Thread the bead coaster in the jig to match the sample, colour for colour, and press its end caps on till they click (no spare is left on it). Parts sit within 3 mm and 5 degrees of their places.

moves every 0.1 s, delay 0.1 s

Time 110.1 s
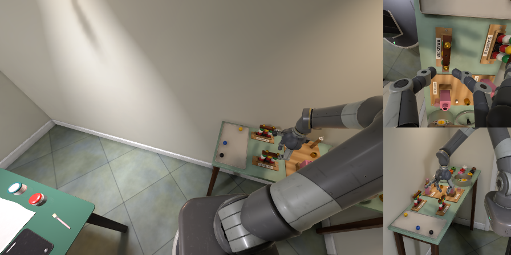C551 R622685359501600504529496596032t500465676i530625657m500520678r470625657e596547290

R500502499t500513500m500498500
Rt500503499i500499501m500495499
Rt500508496i500495505m500485494r500497503
Rt500506500i500501500m500495500r500499500
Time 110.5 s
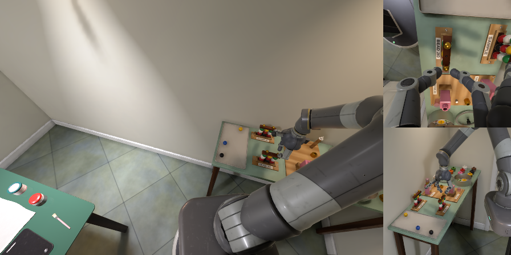C551 R622686359501600504529496596016t500476676i530624657m500516678r470625657e596547291

Rt500504500i500501499m500498501
Rt500501502m500501503r500502498
Rt500503501m500497501
Rt500504500m500496500
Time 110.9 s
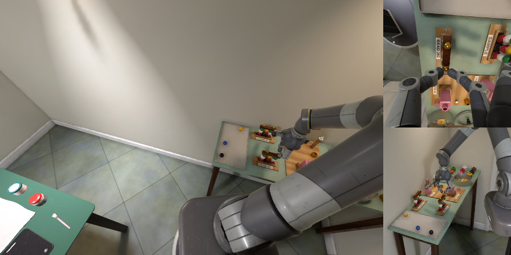C551 R622686359501600504529496596007t500480676i530622659m500510678r470625657e596547291

Rt500505500m500497500
Rt500505500
Rt500505500
R500501500t500505500
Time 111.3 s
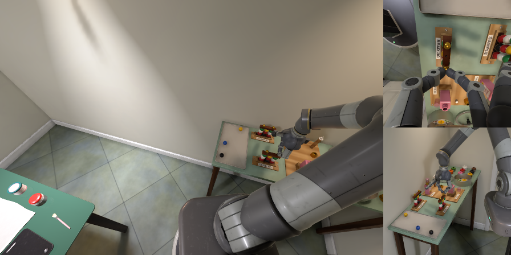C551 R622686359501600504529496596000t500485676i530621660m500507678r470625656e596547291

R500503500t500505500
R500505500t500505498i500503498m500492497r500498502
R500505500t500503498i500499501m500494497r500493506
R500504500i500497502r500493506
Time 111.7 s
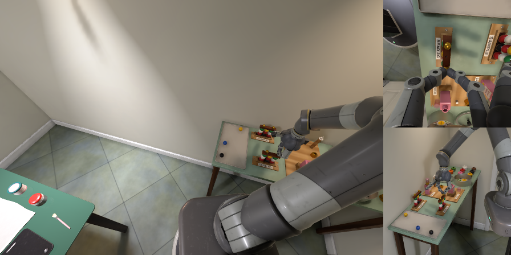C551 R622687359501600504529496596000t500488676i530622659m500508678r470624657e596548291

R499506500t500505498m500490497r500493505
R499508499r500495503
R499510499i500497502m500491497r500498502
R499512499
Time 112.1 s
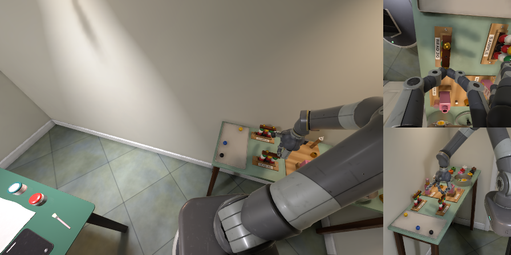C551 R622688360502600504529495596000t500488676i530619662m500507678r470616664e597548292

R499514498t500506498i500497502m500490496
R499515498i500498502m500488496r500499501
R499516498t500507497i500497502m500487495r500500499
hold
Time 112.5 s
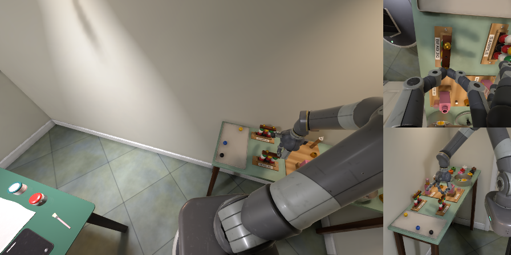C551 R622688360502600505529495596000t500488675i530616664m500507677r470616664e597548293

Rt500509497i500497502m500485494r500499500
Ri500498502m500484494r500496503
Rt500506499m500489497
Rt500505499i500501500m500491498r500498501
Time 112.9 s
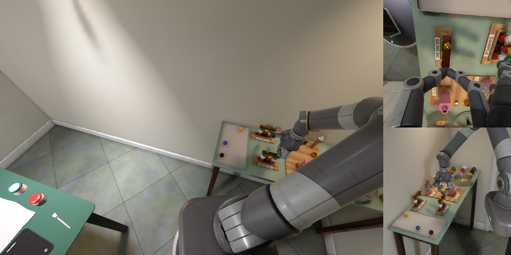C551 R622688360502600505529495596000t500488675i530613666m500507677r470614665e597548293

R499510499i500502498m500490497r500501499
R500501499
R498494500t500507498i500502498m500488496
R494489501i500499500m500488495r500500501
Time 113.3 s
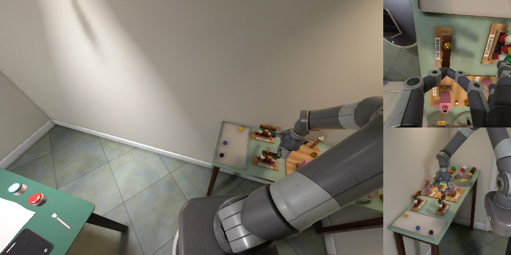C551 R622687359501600504529496596000t500488675i530614666m500507678r470613665e596548292

R483488505t500505498i500500501m500492497r500501500
R468492510t500506498m500491496
R466499511t500507497m500490495e489494509
R477506508i500502498m500488495e496500509
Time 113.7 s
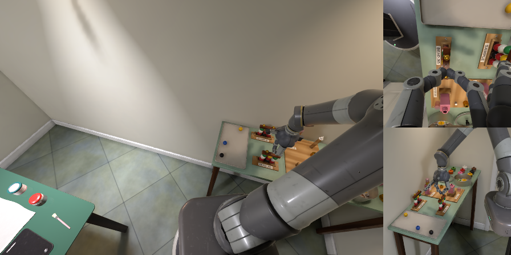C551 R612683362501600504529496596000t500488676i530615665m500506678r470614665e592544292

R489509503t500508497m500487494r500499500e500503507
R497507501500500500500t500509497m500486494r500499501e502503504
R499505500t500507497i500500499m500489495r500494504
R499505500t500502499i500499500m500497498r500492505
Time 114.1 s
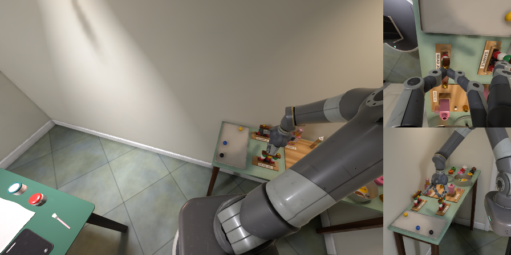C551 R608686363502600504529496596000t500488676i530612667m500506678r470614666e591545295

R500505500i500502498r500497502
R500506500t500504498i500507495m500492497r500499500
R500508499i500510493r500504497
R500509499i500510492r500505497
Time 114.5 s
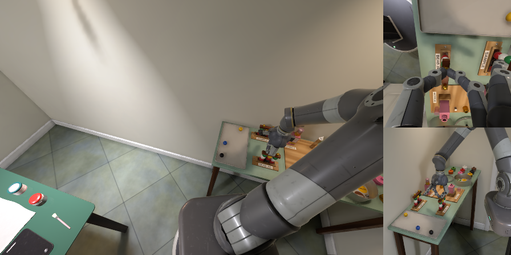C551 R608688364502600504529496596000t500488675i530610669m500507678r470608669e591545297

R500511499t500505499m500490497r500506496
R499513498t500506498m500489496
R499514498m500488496r500500499
R499515498t500507498i500505496m500487495r500499500
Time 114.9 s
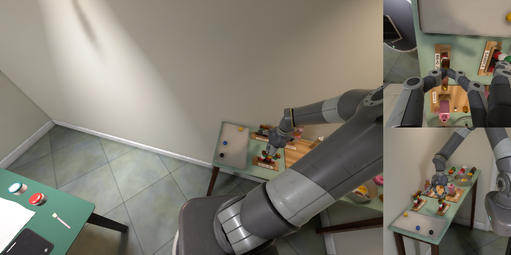C551 R608688364502600505529495596000t500488675i530613667m500507677r470614665e592546297

R499516498t500504499m500491497
Ri500506495r500502499
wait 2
R500506499
R500497500i500505496m500491498r500501499
